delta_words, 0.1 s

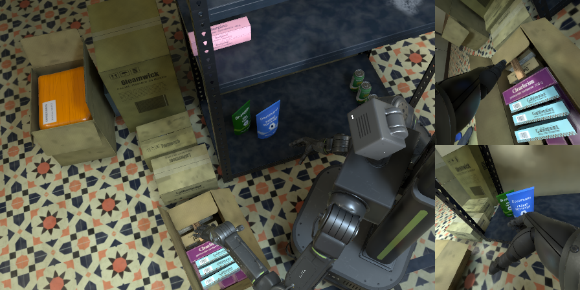R 177 1672 820, -73 59 -35, -28 21 94, 81, tips 13 -10 103, 18 89 104, 3 90 105, -11 90 102, -24 88 86. L -162 1710 466, -1 94 -33, 65 -25 -72, 25, tips 47 -87 63, 22 -121 81, 3 -128 86, -15 -122 82, -34 -104 72. Camera 1998, -8 88 46, 100 9 0

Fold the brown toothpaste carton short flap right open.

R down 24 L down 25 close 1i500500501m500500500r500500500l500500500
